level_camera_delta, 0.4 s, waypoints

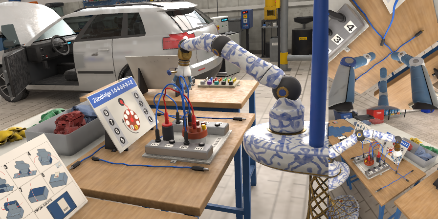R 52 492 1887, -14 99 9, 3 -8 100, 42, tips 0 -29 147, 25 15 147, -25 15 146. Base. Camera 1496, -3 30 95, 100 9 0

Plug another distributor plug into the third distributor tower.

R497638519502526500501t500500500i500500500m500500500 B500500500
